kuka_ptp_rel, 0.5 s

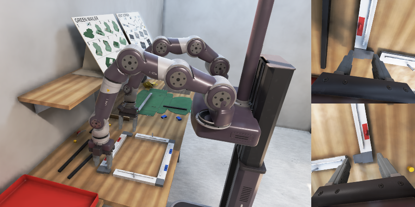R joints -15 54 26 74 34 26 74, 489 -15 44, 0 26 -97, 100 1 1, 70. L joints 11 68 -6 97 -1 22 81, 486 276 42, -1 1 -100, -100 -2 1, 49. Torso joints 839. Base. Camera 119 900 681, 21 -87 -44, -97 -25 4

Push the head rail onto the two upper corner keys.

R: PTP_REL {A1 -5.96, A2 11.61, A3 -12.01, A4 -10.41, A5 -29.47, A6 10.38, A7 33.41}
R: GRIP(0.0)
L: PTP_REL {A1 -2.20, A2 4.08, A3 -2.01, A4 -8.92, A5 1.12, A6 6.57, A7 0.69}
L: GRIP(0.0)
